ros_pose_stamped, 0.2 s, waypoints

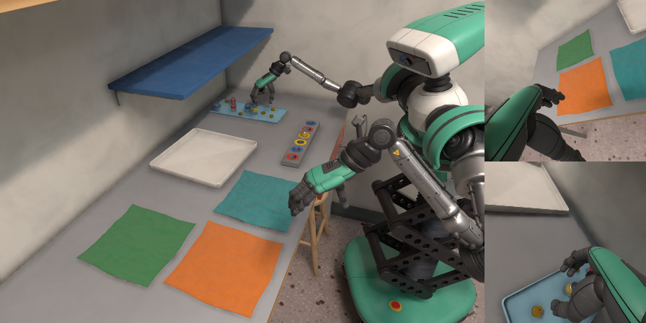R 593 -507 89, 0 1 -100, 98 20 0, 47, tips 15 16 124, 24 78 125, 6 78 125, -10 40 66, -21 39 59. L 473 365 223, 0 0 -100, -100 0 0, 96, tips 15 12 123, 21 -106 124, 4 -106 125, -12 -107 122, -28 -104 102. Base. Camera 601 972 760, 6 -83 -56, -100 -4 -5
right_pose: {position: {x: 0.5932, y: -0.5070, z: 0.0895}, orientation: {x: -0.631, y: -0.776, z: -0.005, w: 0.005}}
right_gripper: {position: 0.0473}
right_thumb: {thumb_x: 0.0150, thumb_y: 0.0156, thumb_z: 0.1241}
right_index: {index_x: 0.0236, index_y: 0.0778, index_z: 0.1251}
right_middle: {middle_x: 0.0060, middle_y: 0.0779, middle_z: 0.1251}
right_ring: {ring_x: -0.0101, ring_y: 0.0396, ring_z: 0.0661}
right_little: {little_x: -0.0213, little_y: 0.0388, little_z: 0.0595}
left_pose: {position: {x: 0.4728, y: 0.3651, z: 0.2234}, orientation: {x: 0.707, y: -0.707, z: 0.000, w: 0.000}}
left_gripper: {position: 0.0960}
left_thumb: {thumb_x: 0.0151, thumb_y: 0.0121, thumb_z: 0.1231}
left_index: {index_x: 0.0211, index_y: -0.1057, index_z: 0.1242}
left_middle: {middle_x: 0.0040, middle_y: -0.1062, middle_z: 0.1253}
left_ring: {ring_x: -0.0125, ring_y: -0.1069, ring_z: 0.1215}
left_little: {little_x: -0.0281, little_y: -0.1044, little_z: 0.1022}
base: {forward: 0.0000, left: 0.0000, turn_left: 0.000}

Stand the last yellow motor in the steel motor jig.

right_pose: {position: {x: 0.6342, y: -0.5532, z: 0.0724}, orientation: {x: -0.635, y: -0.772, z: -0.004, w: -0.002}}
right_gripper: {position: 0.0472}
right_thumb: {thumb_x: 0.0145, thumb_y: 0.0151, thumb_z: 0.1243}
right_index: {index_x: 0.0235, index_y: 0.0781, index_z: 0.1251}
right_middle: {middle_x: 0.0059, middle_y: 0.0781, middle_z: 0.1251}
right_ring: {ring_x: -0.0101, ring_y: 0.0396, ring_z: 0.0662}
right_little: {little_x: -0.0212, little_y: 0.0394, little_z: 0.0592}
left_pose: {position: {x: 0.4726, y: 0.3653, z: 0.2234}, orientation: {x: 0.707, y: -0.707, z: 0.000, w: 0.001}}
base: {forward: 0.0003, left: 0.0000, turn_left: 0.001}
